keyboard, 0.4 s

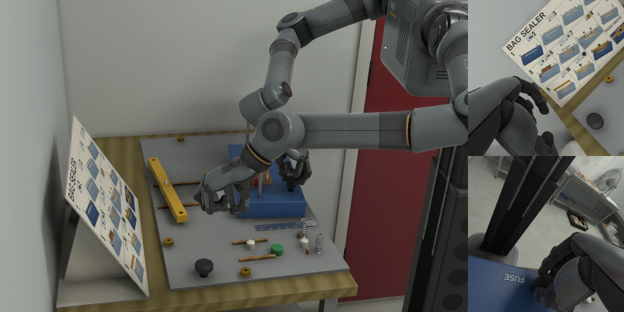R 177 739 1398, 0 100 0, 95 0 -32, 17, tips 17 30 123, 25 63 124, 6 64 124, -13 40 61. L -3 631 1030, 1 100 0, 100 -1 3, 14, tips 17 -25 107, 26 -67 109, 6 -43 75, -13 -40 66. Base. Camera 840, 1 44 90, 100 -3 0

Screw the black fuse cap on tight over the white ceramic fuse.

R> f1 w1 e45 x15 ring 0 0 -2 L> x1
